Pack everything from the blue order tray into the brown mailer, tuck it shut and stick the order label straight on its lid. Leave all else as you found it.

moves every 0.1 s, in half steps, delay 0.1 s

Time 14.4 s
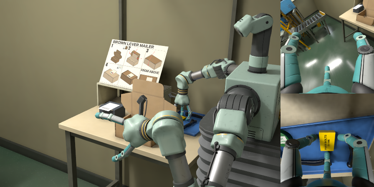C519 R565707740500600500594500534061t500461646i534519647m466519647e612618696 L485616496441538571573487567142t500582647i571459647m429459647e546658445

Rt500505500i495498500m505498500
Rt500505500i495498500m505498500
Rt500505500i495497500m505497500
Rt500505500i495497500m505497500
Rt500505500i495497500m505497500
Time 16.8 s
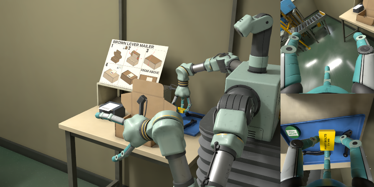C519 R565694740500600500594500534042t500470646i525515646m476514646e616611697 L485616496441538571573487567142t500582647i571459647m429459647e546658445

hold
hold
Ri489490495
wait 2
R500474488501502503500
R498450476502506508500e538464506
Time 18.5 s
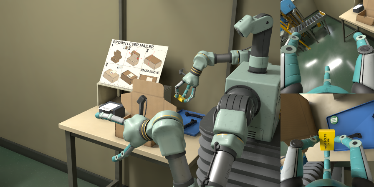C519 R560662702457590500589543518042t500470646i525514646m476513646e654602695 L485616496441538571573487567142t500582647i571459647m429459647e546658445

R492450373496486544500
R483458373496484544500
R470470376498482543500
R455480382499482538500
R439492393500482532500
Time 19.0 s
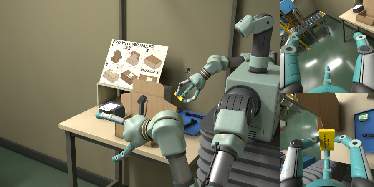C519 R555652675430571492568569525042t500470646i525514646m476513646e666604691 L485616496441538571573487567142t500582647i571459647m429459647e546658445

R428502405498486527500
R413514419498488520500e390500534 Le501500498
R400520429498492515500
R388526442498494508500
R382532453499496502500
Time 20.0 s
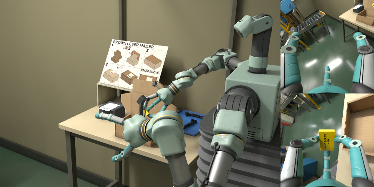C519 R511662651425565485558575533041t500470646i525514646m476513646e613605697 L484616496441538571573487567142t500582647i571459647m429459647e546658445

R437528554521506459500
R454520559523504460500
R467518564523504460500e413448454
R475516567524504458500e415458451
R480518567524504458500e417468448
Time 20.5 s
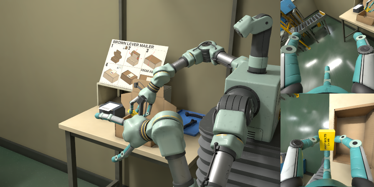C519 R497670664451587500579545541041t500470646i525514646m476513646e589594689 L484616496441538571573487567142t500582647i571459647m429459647e546658445

R485518565524504458500e420486447
R489520567524502458500e422496443
R493522568524502458500
R496530567523502460500
R498544559520502465500e431554444
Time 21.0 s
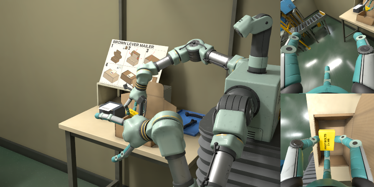C519 R494676680481597518589509544041t500470646i525514646m476513646e572590677 L484616496441538571573487567142t500582647i571459647m429459647e546658445

R501566547516502472500e439576449
R504588530510502483500
R504600514507500492500
R504598505
R503588499
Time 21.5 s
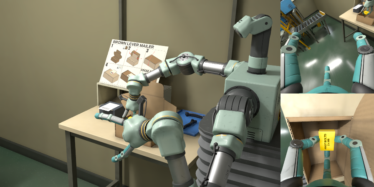C519 R494693688497596526590491544041t500470646i525514646m476513646e560604667 L484616496441538571573487567142t500582647i571459647m429459647e546658445

R504566500i489489494m508495497
R504544498
R503522499
hold
hold
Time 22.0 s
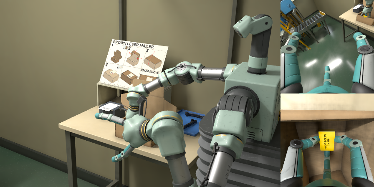C519 R494705688497596527589491544042t500470646i525514646m476513646e558616664 L484616496441538571573487567142t500582647i571459647m429459647e546658445

hold
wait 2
R505498503
R507498504
Rm507495498
hold
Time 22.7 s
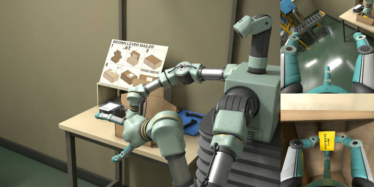C519 R494705688497596527589491544042t500470646i525514646m476513646e558616664 L484616496441538571573487567142t500582647i571459647m429459647e546658445

hold
Rt500509497i491492496m505496498
Rt500503499i497497499m502499499
Rt500499500i501500500m499500500
Rt500498500i502501500m498501500
Rt500497500i503501500m497502500
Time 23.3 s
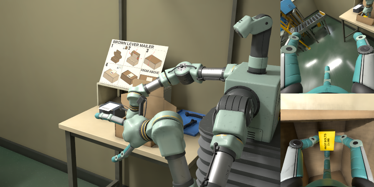C519 R494705688497596527589491544044t500468646i527515646m475514646e559616664 L484616496441538571573487567142t500582647i571459647m429459647e546658445

Rt500497500i503502500m497502500
Rm497502500
Ri502502500m496502500
R503492499m497502500
R503472499t500499500i501501500
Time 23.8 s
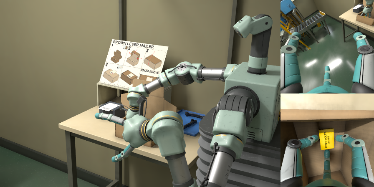C519 R494705688497596527589491544053t500465646i530517646m471516646e559616664 L484616496441538571573487567142t500582647i571459647m429459647e546658445

R503444499
R504412500
R505390499500502500500
R505380487502510504500
R506380469508518507500
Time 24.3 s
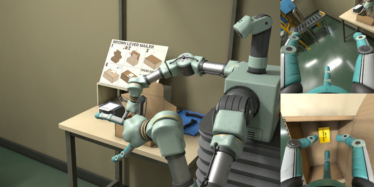C519 R494690688497596527590491543055t500464646i531517646m469517646e560606668 L484616496441538571573487567142t500582647i571459647m429459647e546658445

R506394446516524509500e502418492
R508406431525526510500e493432480
R511414416531526511500
R516416412534526513500
R523416412533528515500
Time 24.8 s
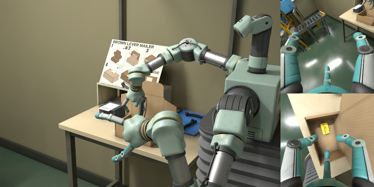C519 R495670677496592540596493527055t500464646i531517646m469517646e561587666 L484616496441538571573487567142t500582647i571459647m429459647e546658445

R529418418532530516500
R538418427531530518500
R547416439529532521500
R560416463524534523500
R572416486517538523500
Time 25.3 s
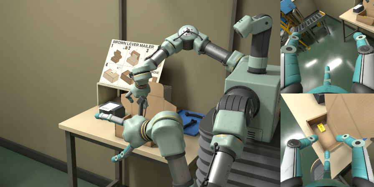C519 R501651660495578562600502505055t500464646i531517646m469517646e558570654 L484616496441538571573487567142t500582647i571459647m429459647e546658445

R586420515509540524500
R595426536502540524500
R601434556496540523500
R602444571491540523500
R603454582490540522500
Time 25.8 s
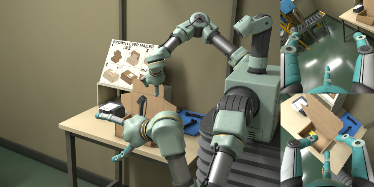C519 R519634663501573568595521477055t500464646i531517646m469517646e569556658 L484616496441538571573487567142t500582647i571459647m429459647e546658445

R600468590487540523500
R597484595485540522500
R592502597485540522500e613536588
R581528595485540522500e604562588
R570552591484538523500
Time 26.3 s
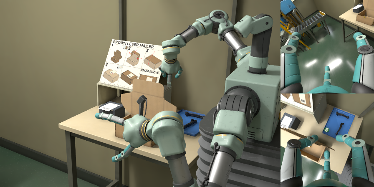C519 R542629684507581558576533444055t500464646i531517646m469517646e595555677 L485616496441538571573487567142t500582647i571459647m429459647e546658445

R552578586483536525500
R535594576481536526500
R519604567479534525500
R507604560475534523500
R497602554475534520500
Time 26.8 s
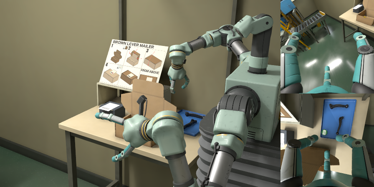C519 R551648701506590543551535421055t500464646i531517646m469517646e613574692 L485616496441538571573487567142t500582647i571459647m429459647e546658445

R493598549473534519500
R488594544474534517500
R487590543472534516500
R484588539471536514500
R483586537472536512500
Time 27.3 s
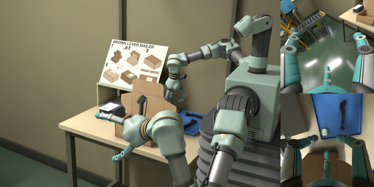C519 R548670711503597522524521405055t500464646i531517646m469517646e615592697 L485616496441538571573487567142t500582647i571459647m429459647e546658445

R483586534473536510500
R485584530474536508500
R489576524478534506500
R493562517485528503500
R498536508492518502500
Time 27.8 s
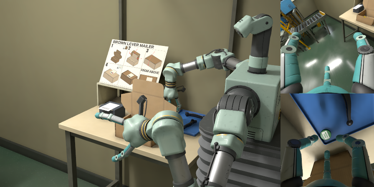C519 R545689718501600502496502400055t500464646i531517646m469517646e609605696 L484616496441538571573487567142t500582647i571459647m429459647e546658445

hold
R501500498
hold
hold
hold
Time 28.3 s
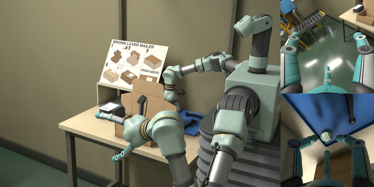C519 R544693718500600500490500400055t500464646i531517646m469517646e607609696 L485616496441538571573487567142t500582647i571459647m429459647e546658445

hold
hold
R501496498
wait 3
R503514499t500498500i502501500m498502500
R503532502
R506552501
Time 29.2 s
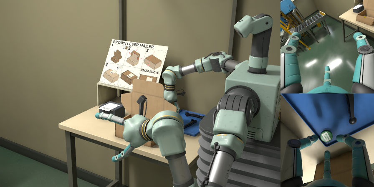C519 R544694718500600500490500400057t500463646i531518646m468518646e606609695 L485616496441538571573487567142t500582647i571459647m429459647e546658445

R506560501i501501500
R506554501
R504542500
R503522499
hold
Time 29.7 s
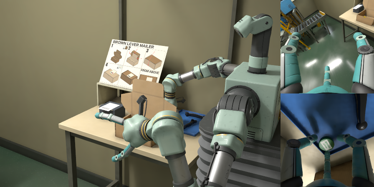C519 R545706719500600500490500400060t500462646i533519646m467519646e604616694 L484616496441538571573487567142t500582647i571459647m429459647e546658445

hold
hold
Rt500505500i496498500m504498500
hold
Ri496498500m504498500
Rt500504500i496498500m504497500
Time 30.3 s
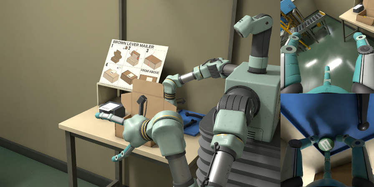C519 R545706719500600500490500400053t500466646i530517646m470518646e604617694 L485616496441538571573487567142t500582647i571459647m429459647e546658445

Rt500504500i496498500
Rt500504500i496498500m503498500
Rt500505500i496498500m504498500
Rt500499500i497498500m501499500
Rt500501500i499499500m502499500
Rt500506498i493496497m507495497
Rt500511496i489493495m512493495
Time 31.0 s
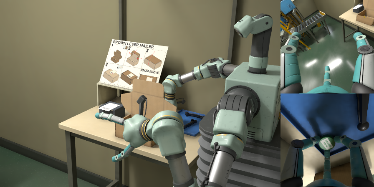C519 R545706719500600500490500400044t500470647i525515647m473515647e604617694 L485616496441538571573487567142t500582647i571459647m429459647e546658445

Rt500512496i487492495m514492495
R501492498t500511496
R501478498m513492495
R503460499
R503446499e504462505
